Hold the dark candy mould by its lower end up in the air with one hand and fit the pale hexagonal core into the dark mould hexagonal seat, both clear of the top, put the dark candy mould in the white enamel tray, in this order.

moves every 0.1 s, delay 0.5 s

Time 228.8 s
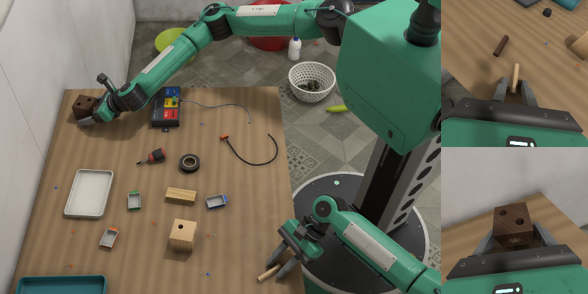C550 R386789531418553522525500597085e497736581 L534791390441570461445500583031e629743343

R501498500500500501490
R501498500500500501490
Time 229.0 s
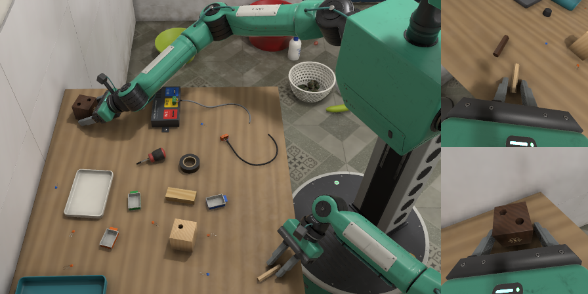C550 R386789531418553522525500597085e497736581 L534791390441570461445500583017e629742343

hold
hold
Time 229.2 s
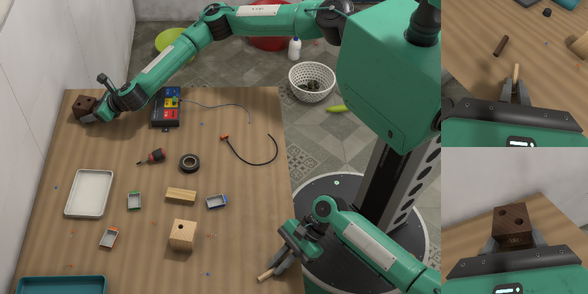C550 R386789532418553522526500597060e497736581 L533791390441570461445500583012e628743343

R503494497500499500500 L502496500501500500500
R505488495500497500500 L502491500502499500500
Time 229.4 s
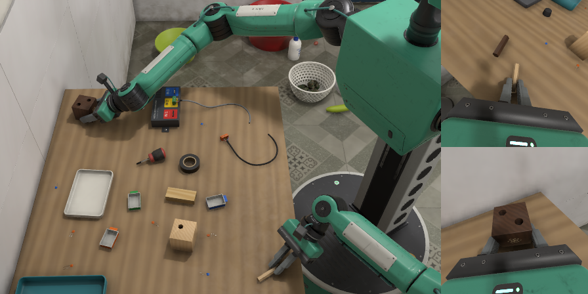C550 R386789532418553522526500597060e497736581 L533791390441570461445500583012e628743343

R507480492500495500500 L501484500503498499500
R509474488500493500500 L499478501505497499500
R513470482500490500500 L496474503507496498500
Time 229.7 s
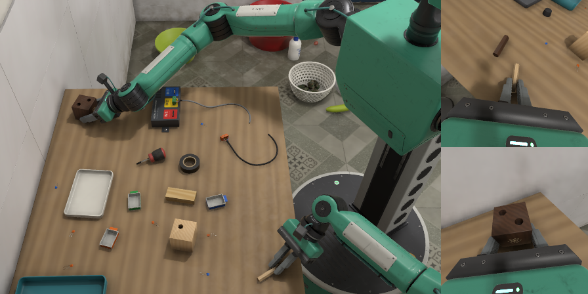C550 R386789532418553522526500597060e497736581 L533791390441570461445500583012e628743343

R518470476500487500500 L492473504509494498500
R522476470500486501500 L487473506511492497500e480490502
